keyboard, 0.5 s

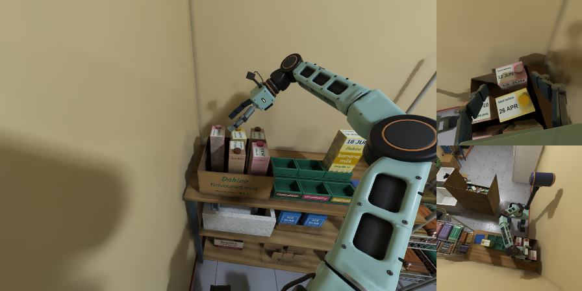R 55 295 584, -69 72 6, 10 1 100, 104. Base. Head 4 35. Camera 552, 0 58 81, 100 0 0

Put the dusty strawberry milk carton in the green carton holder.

> a16 f21 w3
